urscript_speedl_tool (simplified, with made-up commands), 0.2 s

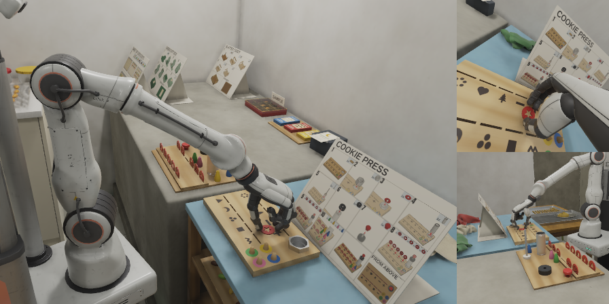R 155 654 876, 2 100 1, 98 -2 18, 33, tips 21 39 176, 34 94 178, 9 93 178, -14 57 93, -31 55 84. Base. Camera 1520, 2 44 90, 100 -6 0

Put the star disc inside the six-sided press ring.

speedl(in_tool([0.000, 0.000, 0.000, 0.00, 0.00, 0.00]), a=5)
rq_move(197)
set_thumb([0.002, 0.009, 0.000])
set_index([0.001, -0.006, 0.001])
set_middle([0.000, -0.009, 0.000])
set_ring([0.000, 0.000, 0.000])
set_little([0.000, 0.000, 0.000])
set_base([0.000, 0.000, 0.00])
